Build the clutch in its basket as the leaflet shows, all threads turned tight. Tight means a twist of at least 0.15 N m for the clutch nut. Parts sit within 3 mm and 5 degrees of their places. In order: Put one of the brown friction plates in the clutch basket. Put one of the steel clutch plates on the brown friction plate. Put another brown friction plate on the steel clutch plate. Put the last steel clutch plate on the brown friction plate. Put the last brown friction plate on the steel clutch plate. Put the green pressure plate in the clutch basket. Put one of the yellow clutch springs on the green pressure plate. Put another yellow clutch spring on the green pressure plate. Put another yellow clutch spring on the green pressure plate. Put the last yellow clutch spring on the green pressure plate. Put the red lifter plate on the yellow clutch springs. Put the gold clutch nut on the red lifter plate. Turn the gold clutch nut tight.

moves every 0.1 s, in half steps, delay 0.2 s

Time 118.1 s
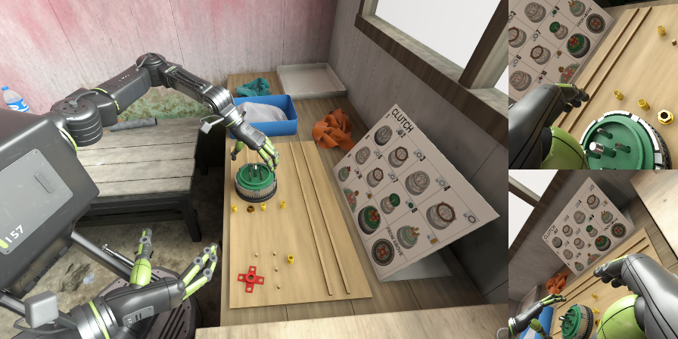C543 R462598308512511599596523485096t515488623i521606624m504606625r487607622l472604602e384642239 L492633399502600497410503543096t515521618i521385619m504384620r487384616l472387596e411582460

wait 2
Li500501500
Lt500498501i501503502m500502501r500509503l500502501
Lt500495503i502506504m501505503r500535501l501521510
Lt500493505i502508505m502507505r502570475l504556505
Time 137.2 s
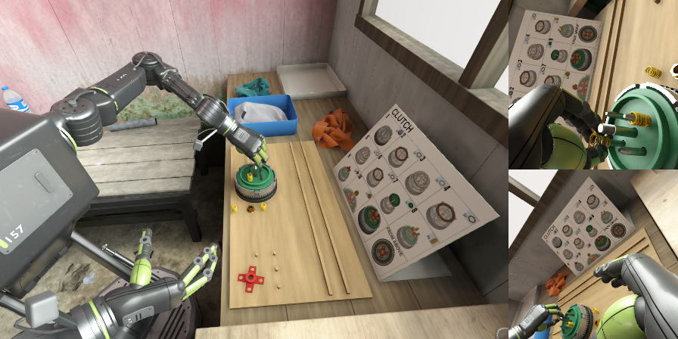C543 R462598309512512599596523485096t515488623i521606624m504606625r487607622l472604602e384642239 L497641406536590522427512567007t515465625i524443626m506443625r490458558l478459552e408582461

hold
L496500498
hold
Lt501494499i499504499m500502499
Lt500498500i500501500m500501500
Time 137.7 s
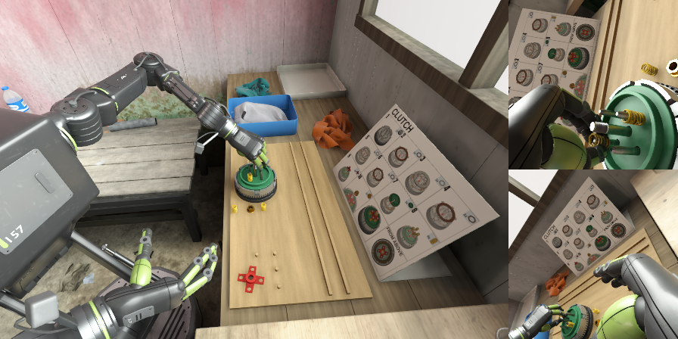C543 R462598308512511599596523485096t515488623i521606624m504606625r487607622l472604602e384642239 L497643406536590523427512567007t514465625i524443626m506443625r490458558l478459552e408582461

Lt500501500i500499500m500499500
Lt500503500i500497500m500497500
Lt501505500i500495500m500495500
Lt501505500i500493500m500494500r500502503l500501502
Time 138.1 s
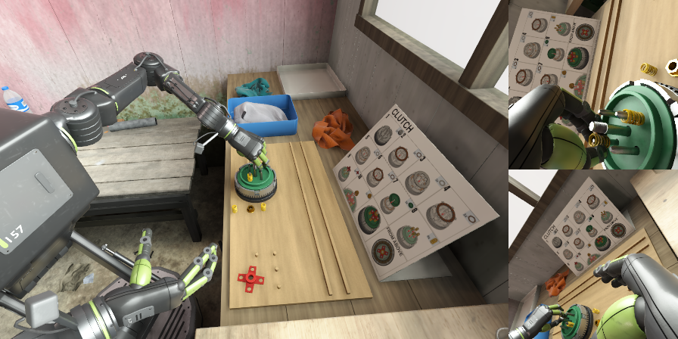C543 R462598308512511599596523485096t515488623i521606624m504606625r487607622l472604602e384642239 L497643406536591523427512567010t514467625i524442626m506441625r490458558l478459552e408582461

Lt501503500i500495500r500501505l501503503
Li499498500m501499500r500501504l500501503
L499494498
L499484498r500500502l500500502
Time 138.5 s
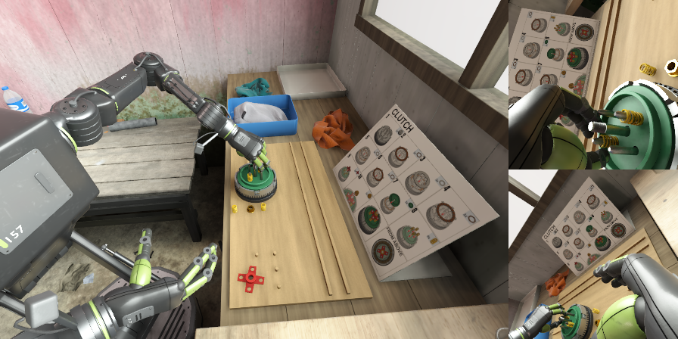C543 R462598308512511599596523485096t515488623i521606624m504606625r487607622l472604602e384642239 L497643406536591522427512567020t515471625i524435626m506435625r490459562l478461555e408582461

L499474498
L497468500r500500502
L497464500r500500502l501500502
L499476498r500500502
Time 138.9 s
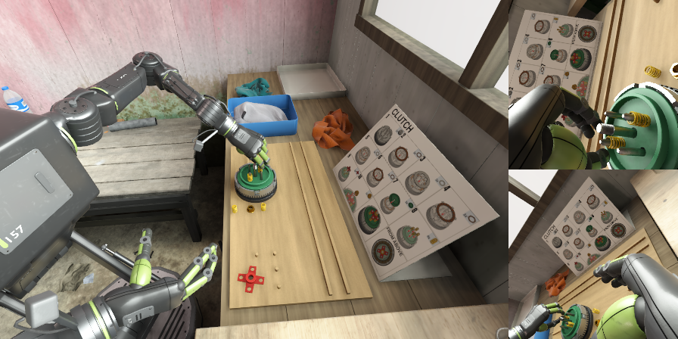C543 R462598308512511599596523485096t515488623i521606624m504606625r487607622l472604602e384642239 L497639406536590523427512567020t515471625i523436626m507436625r490459564l478461557e407582461

hold
Ll500500502
hold
hold
L497496500
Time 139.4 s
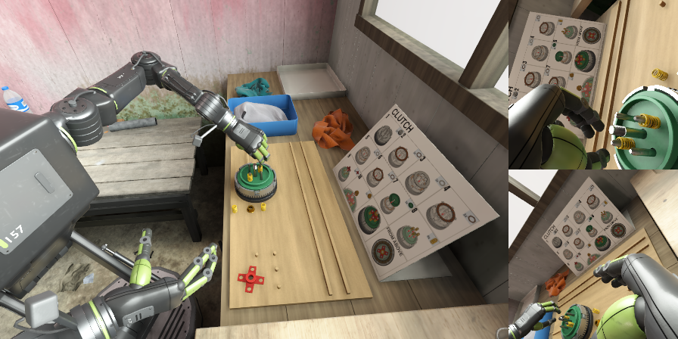C543 R462598309512511599596523485096t515488623i521606624m504606625r487607622l472604602e384642239 L497636406536590523427512567020t515471625i523436626m507436625r490459566l479461560e407581461

L498488494t500503499i500497499m500496500
L499472483
L500470459500498500500
L500484428500494500500t500501500
L503504405500494500500
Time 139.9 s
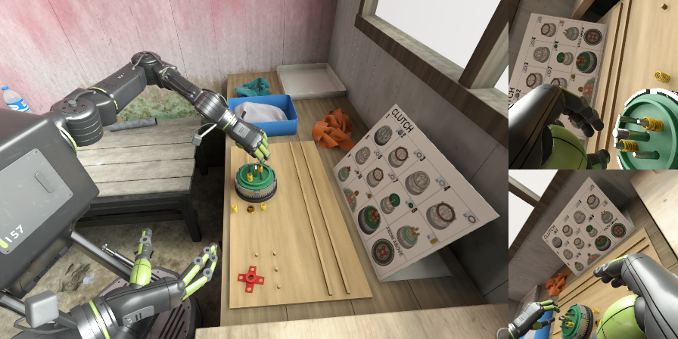C543 R462598309512511599596523485096t515488623i521606624m504606625r487607622l472604602e384642239 L497632403536590523427512567025t515473624i523434625m507433625r490459566l479461560e409582461

L503522399500494500500e589524461
L501540412500494500500e580520456
L500554430502494499500e567526456
L499562454500494500500
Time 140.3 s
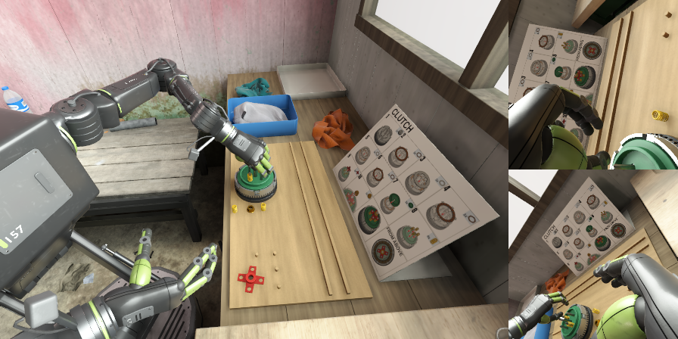C543 R462598308512511599596523485096t515488623i521606624m504606625r487607622l472604602e384642239 L498635383535591524424512564026t515474624i523433625m507433625r490459566l479461560e427587453

L496554480
L496536495
hold
L499500498
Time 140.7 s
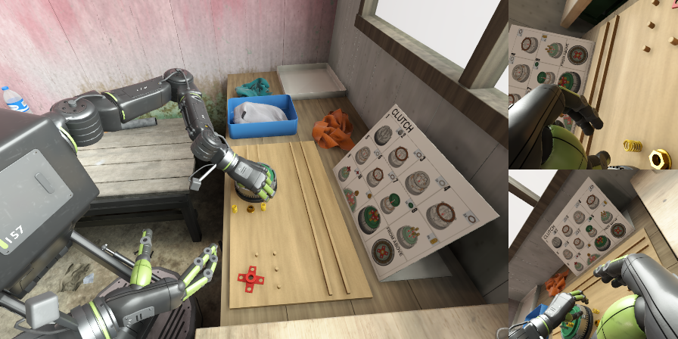C543 R462598309512512599596523485096t515488623i521606624m504606625r487607622l472604602e384642239 L498649376533591526422512561026t515474624i523433625m507433625r490459566l479461560e433592448

hold
hold
L498516501502498499500
L498532504
L500538503
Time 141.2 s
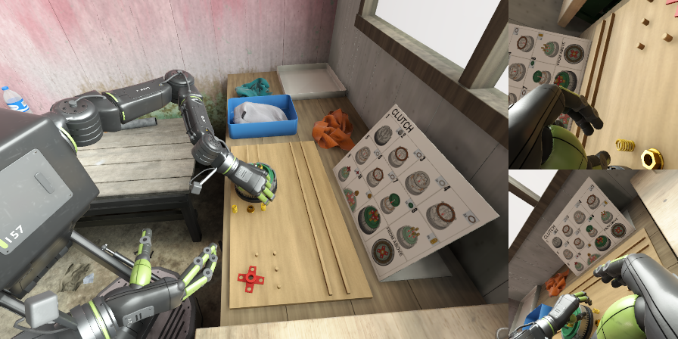C543 R462598308512511599596523485096t515488623i521606624m504606625r487607622l472604602e384642239 L498649375534591525422512561026t515474624i523433625m507433625r490459566l479461560e434593447

L501536502
L500528500
L500520500
hold
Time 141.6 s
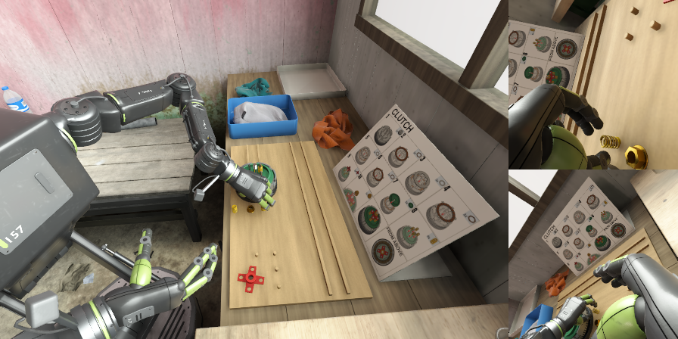C543 R462598308512512599596523485096t515488623i521606624m504606625r487607622l472604602e384642239 L499658376534590526421512560026t515474624i523433625m507433625r490459566l479461560e434596446

L499500498
hold
hold
Lt500495500i500503500m500505500
hold
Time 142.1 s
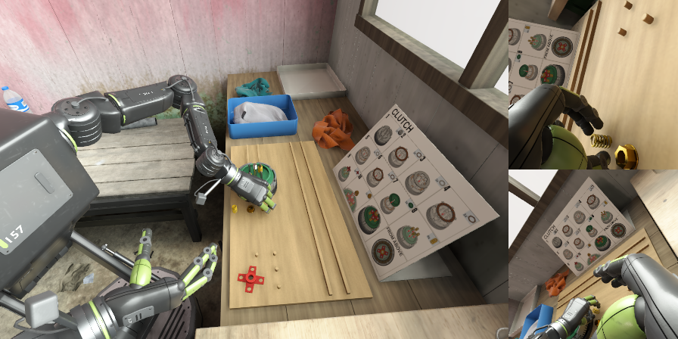C543 R462598308512511599596523485096t515488623i521606624m504606625r487607622l472604602e384642239 L499660376534590526421512561026t515474624i523433625m507433625r490459566l479461560e435596446

Li500503500m500505500
Lt500496500i500503500m500505500
Lt500497500i500503500m500505500
Lt500497500i500503500m500505500
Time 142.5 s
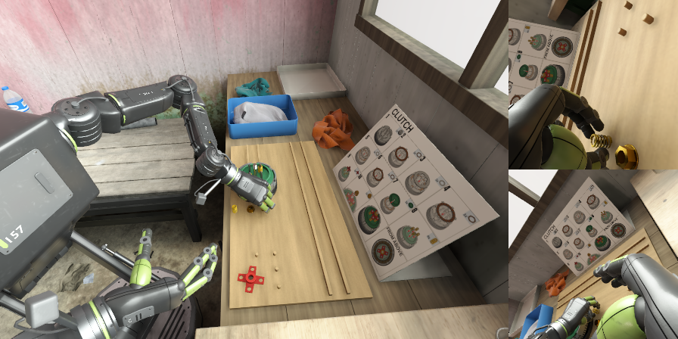C543 R462598308512511599596523485096t515488623i521606624m504606625r487607622l472604602e384642239 L499660376534590526421512561016t515469624i523436625m507438625r490459566l479461560e435596446

Lt500496500i500503500m500505500
Lt500501500i500503500m500501500
Li500504501
Li500504500
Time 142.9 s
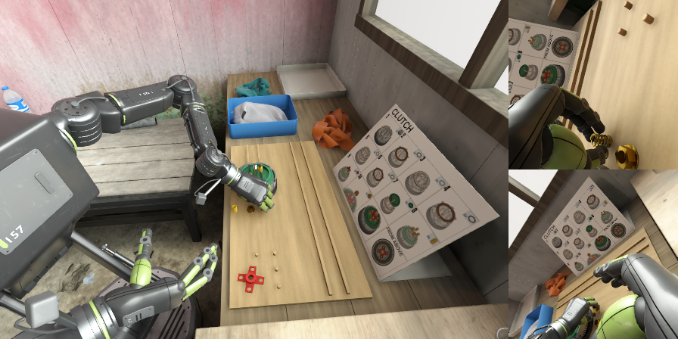C543 R462598308512511599596523485096t515488623i521606624m504606625r487607622l472604602e384642239 L499660376534590526421512561010t515467625i523440625m507442626r490459566l479461560e435596446

Lt500497499i500500499m500502499
Lt501492498i500501498m500504498r500500499l500500498
Lt501490498m499505498r500500497
Lt501492499i499502500l501500497
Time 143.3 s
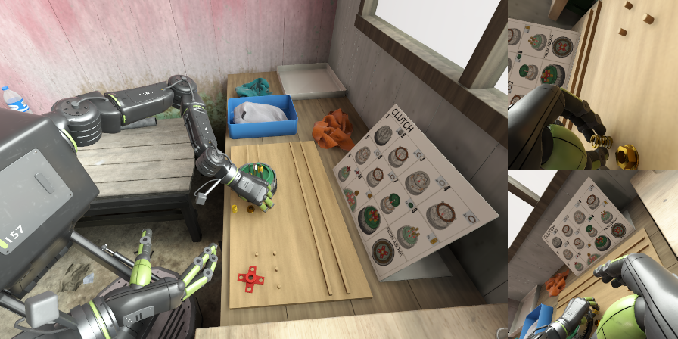C543 R462598308512511599596523485096t515488623i521606624m504606625r487607622l472604602e384642239 L499660376534590526421512561010t515467624i524441625m507443625r490459566l479461560e435596446

Lt500494499i499503500r500500497
Li499504499m500503499r500500497l501499497
hold
L497496500r500500497l500500498
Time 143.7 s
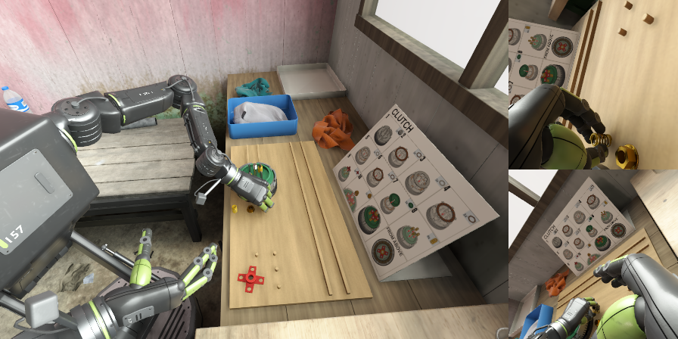C543 R462598308512511599596523485096t515488623i521606624m504606625r487607622l472604602e384642239 L499660376534590526421512561008t515465624i523440625m506444625r490459562l479461556e435596446

L497484500r500500497l500500498
L499466498499498498500
L499452498499486498500
L499444498500474500500r500499499l500499499
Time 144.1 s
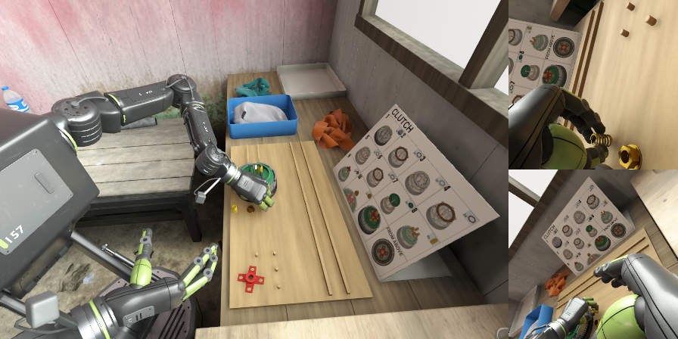C543 R462598309512511599596523485096t515488623i521606624m504606625r487607622l472604602e384642239 L499657376534590526421513560008t515466624i523441625m506444625r490459559l479460554e434595447

L500440500500468500500e525488480
L498440504500466500500
L499442514500464500500
L498448523500464500500
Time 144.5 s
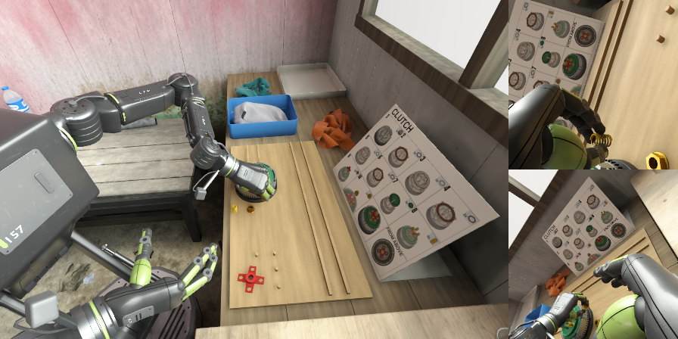C543 R462598308512511599596523485096t515488623i521606624m504606625r487607622l472604602e384642239 L499644377527590533410513541008t515466624i523441625m506444625r490459558l478459553e438593444

L498450530500464500500
L498454535500464500500
L500460541500466500500
L498470545500466500500
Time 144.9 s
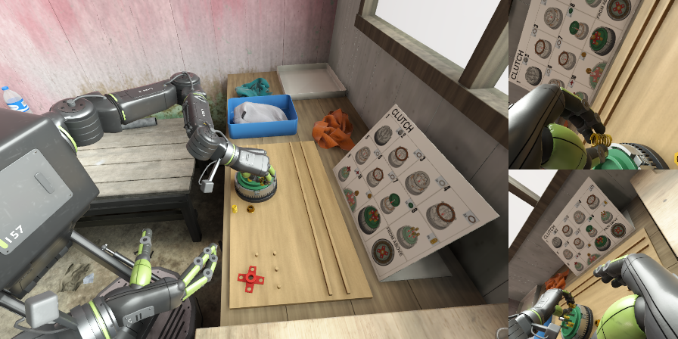C543 R462598308512511599596523485096t515488623i521606624m504606625r487607622l472604602e384642239 L499633385516591539401513511008t515466624i523441625m506444625r490459558l478459553e441591442

L498484548502464499500
L498500545503466500500t499494498r499499499
L500518528501472502500
L500526510500478500500
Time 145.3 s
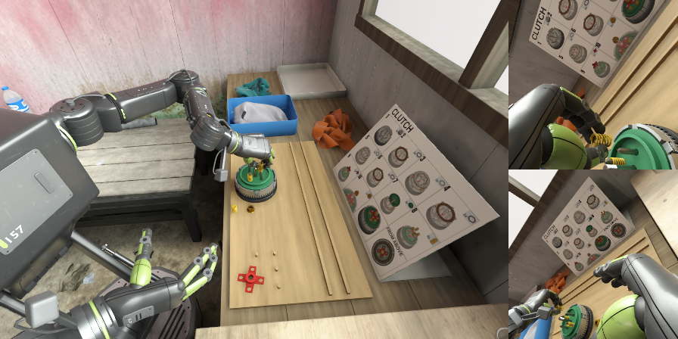C543 R462598309512511599596523485096t515488623i521606624m504606625r487607622l472604602e384642239 L498631395506591542402513488008t515466624i523441625m506444625r490458558l478459553e440590442

L498518501502486499500
hold
hold
hold
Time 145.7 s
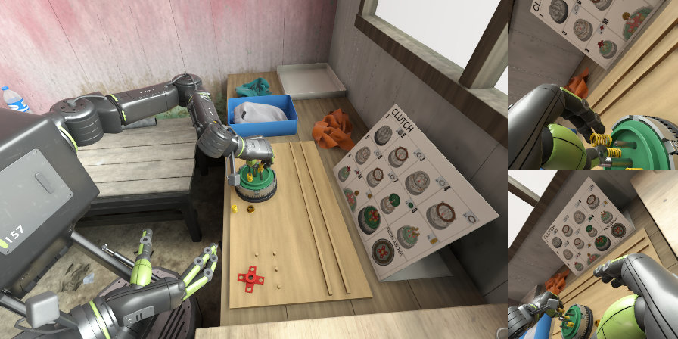C543 R462598308512511599596523485096t515488623i521606624m504606625r487607622l472604602e384642239 L498635396502590543403513477008t514466624i523441625m506444625r490458557l478459553e442592440

L497500500
L494504499
L494510499i500502500
L497512500
L499514498
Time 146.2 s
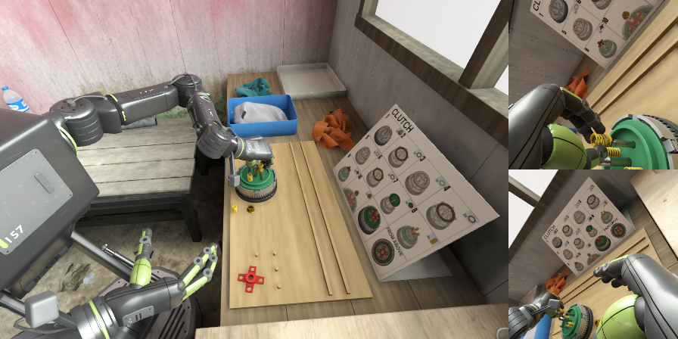C543 R462598308512511599596523485096t515488623i521606624m504606625r487607622l472604602e384642239 L498636396502590543403513477008t514466624i523441625m506444625r490458557l478459553e442592440

L499518498e502498499
L497518500
L498516501
L497510500
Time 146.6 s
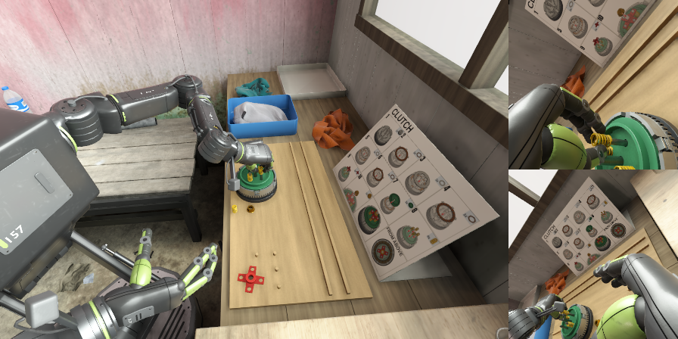C543 R462598308512511599596523485096t515488623i521606624m504606625r487607622l472604602e384642239 L498640396502590543403513477008t514466624i524440626m506444625r490458557l478459553e442593440

hold
hold
hold
hold
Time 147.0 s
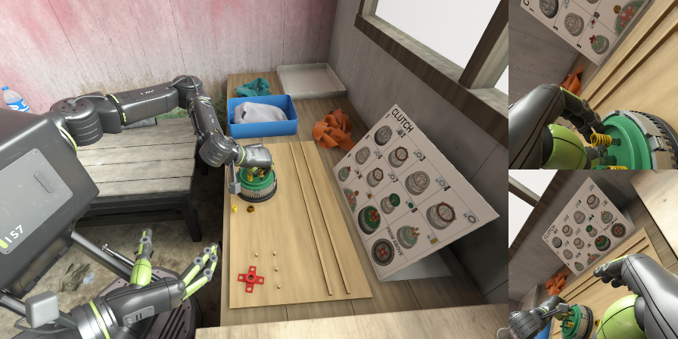C543 R462598309512511599596523485096t515488623i521606624m504606625r487607622l472604602e384642239 L498642397502590543403513477008t514465624i524440626m506444625r490458557l478459553e442593440

hold
L497498497
hold
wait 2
Lt500497499i500502499m500502499
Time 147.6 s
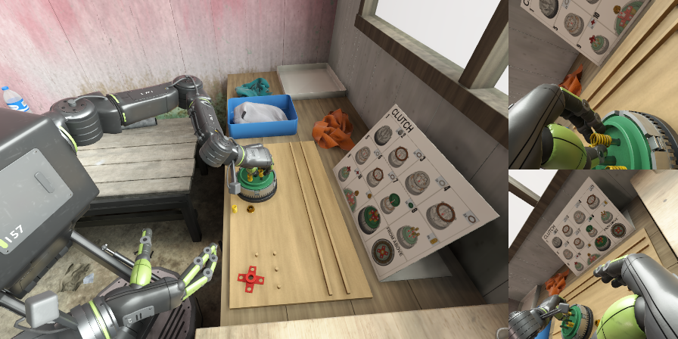C543 R462598309512511599596523485096t515488623i521606624m504606625r487607622l472604602e384642239 L498642397502590543403513477008t514465624i524440626m506443625r490458557l478459553e442593440

Lt500501500i500501500m500501500
Lt500502500i500498500m500498500
Lt500504500i500495500m500496500
Lt500504500m500496500
Lt500502500m500497500
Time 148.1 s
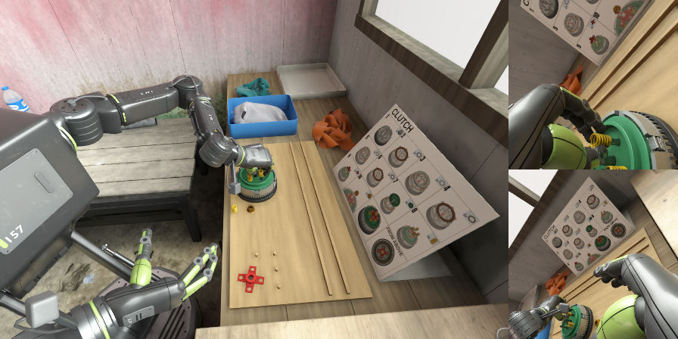C543 R462598308512511599596523485096t515488623i521606624m504606625r487607622l472604602e384642239 L498642396502590543403513477011t514467624i524439626m506442626r490458557l478459553e442593440

Li500499500m500496500r500500502l500500502
Lt501500500
L497490500r500502506l501503503
L497482500i500501500l501502503
